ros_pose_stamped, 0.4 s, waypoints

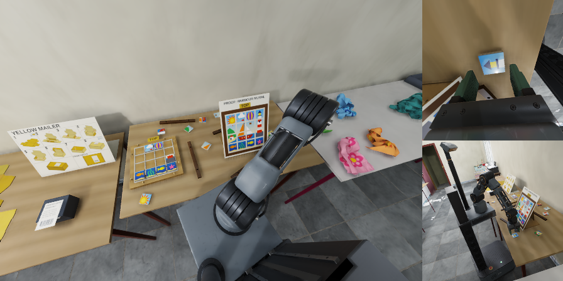R 188 -428 47, 0 0 -100, -98 19 0, 62. Base. Camera 5 130 753, 53 -29 -80, -48 -88 0
pose: {position: {x: 0.1884, y: -0.4277, z: 0.0467}, orientation: {x: -0.638, y: 0.770, z: 0.001, w: 0.002}}
gripper: {position: 0.0624}
base: {forward: 0.0000, left: 0.0000, turn_left: 0.000}

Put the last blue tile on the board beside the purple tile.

pose: {position: {x: 0.1868, y: -0.4329, z: 0.0450}, orientation: {x: -0.638, y: 0.770, z: -0.001, w: -0.001}}
base: {forward: 0.0001, left: 0.0000, turn_left: 0.000}
